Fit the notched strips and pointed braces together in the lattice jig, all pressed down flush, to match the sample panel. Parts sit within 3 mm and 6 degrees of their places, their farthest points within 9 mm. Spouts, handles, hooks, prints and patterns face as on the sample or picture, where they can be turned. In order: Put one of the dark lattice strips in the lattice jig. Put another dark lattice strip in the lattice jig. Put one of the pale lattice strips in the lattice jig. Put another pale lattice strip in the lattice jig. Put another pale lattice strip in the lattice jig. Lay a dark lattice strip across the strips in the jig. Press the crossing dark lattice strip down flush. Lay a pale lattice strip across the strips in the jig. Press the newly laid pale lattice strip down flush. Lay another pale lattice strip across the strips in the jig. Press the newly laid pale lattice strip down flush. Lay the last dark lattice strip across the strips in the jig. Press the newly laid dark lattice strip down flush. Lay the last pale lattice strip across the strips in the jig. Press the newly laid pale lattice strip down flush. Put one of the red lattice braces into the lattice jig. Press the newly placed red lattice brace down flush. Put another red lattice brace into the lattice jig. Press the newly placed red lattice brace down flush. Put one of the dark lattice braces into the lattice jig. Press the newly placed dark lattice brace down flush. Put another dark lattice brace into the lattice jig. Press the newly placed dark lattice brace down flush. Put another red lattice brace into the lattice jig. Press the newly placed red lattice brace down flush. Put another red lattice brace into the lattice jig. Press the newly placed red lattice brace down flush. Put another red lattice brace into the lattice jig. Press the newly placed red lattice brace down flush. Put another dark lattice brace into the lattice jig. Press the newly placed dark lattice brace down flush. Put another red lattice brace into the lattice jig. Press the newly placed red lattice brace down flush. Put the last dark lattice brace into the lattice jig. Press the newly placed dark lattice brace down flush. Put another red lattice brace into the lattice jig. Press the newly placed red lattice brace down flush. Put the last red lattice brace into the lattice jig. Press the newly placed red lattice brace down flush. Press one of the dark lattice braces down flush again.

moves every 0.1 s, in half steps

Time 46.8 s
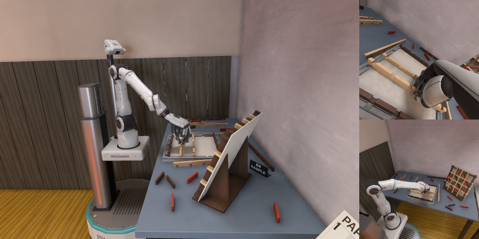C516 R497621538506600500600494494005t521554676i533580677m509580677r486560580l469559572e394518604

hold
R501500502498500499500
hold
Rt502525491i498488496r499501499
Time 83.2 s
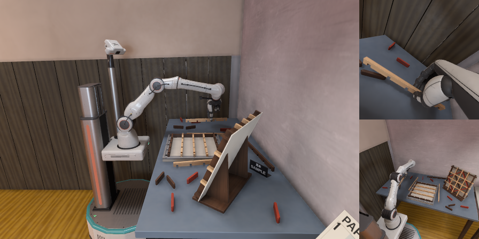C516 R558615635500600506502494600004t521554676i534579678m509580678r486557584l470557576e459541599

R456502401i497486495r499501496l500501497
R456502401
R456502401499500502500
R454502399r500502499l500501499
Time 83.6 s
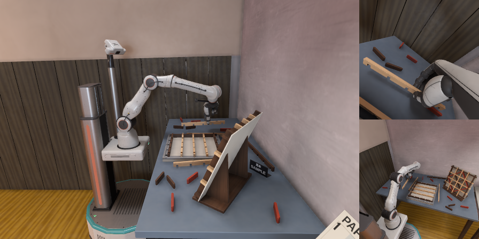C516 R548615611502600507503493600004t521554676i534579678m509580678r486558581l469558573e451535591

R456504401
R456504399498500501500
R456504401r499502499
R456502401
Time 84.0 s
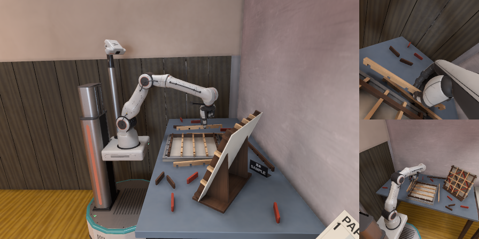C516 R538615590502600507504493600004t521554676i534579678m509580678r486560580l469559572e445532585

R456502401498502501500
R454504401
R455504403
R462506411
